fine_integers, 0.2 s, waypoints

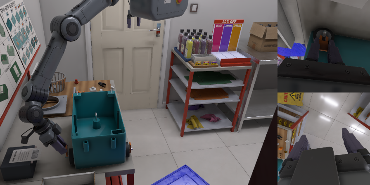R 501 -329 343, 0 0 -100, 0 -100 0, 94. L -104 694 86, -26 -39 -89, 83 -56 0, 25. Base. Camera -860 1056 795, 60 -65 -48, -72 -69 4
50148,-32864,34329,31412,-17,-11,9400,-10411,69391,8622,25126,13384,-6183,2496,0,0,0

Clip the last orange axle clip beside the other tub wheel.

50159,-32868,34334,31413,-16,-10,9400,-10410,69391,8022,25132,13381,-6189,1291,-8,-18,-1
